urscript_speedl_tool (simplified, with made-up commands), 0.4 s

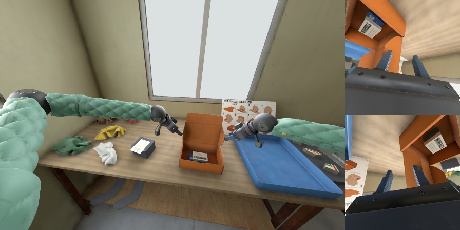R 336 443 543, -39 77 50, -75 4 -65, 55. L 35 444 600, 55 77 32, -46 -4 89, 55. Base. Camera 622, 0 48 88, 100 0 0

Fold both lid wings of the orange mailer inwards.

right: speedl(in_tool([-0.020, -0.006, 0.017, -0.44, -0.12, -0.52]), a=5)
right: rq_move(128)
left: speedl(in_tool([-0.020, 0.004, 0.017, 0.45, -0.13, 0.53]), a=5)
left: rq_move(127)
set_base([0.000, 0.000, 0.000])
